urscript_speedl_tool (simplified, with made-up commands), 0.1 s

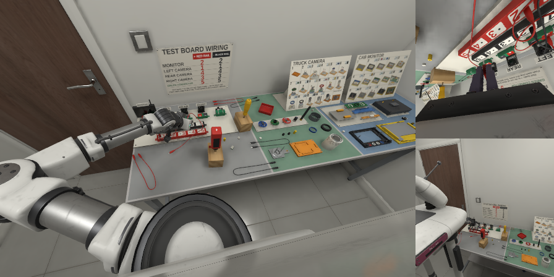R -106 534 509, 23 75 62, -94 0 35, 8. Base. Head -11 52. Camera 655, 0 79 61, 100 0 0

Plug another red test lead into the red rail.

speedl(in_tool([0.073, 0.001, 0.105, -0.01, 0.00, -0.03]), a=5)
rq_move(255)
set_base([0.000, 0.000, 0.00])
set_head([0.00, 0.00])
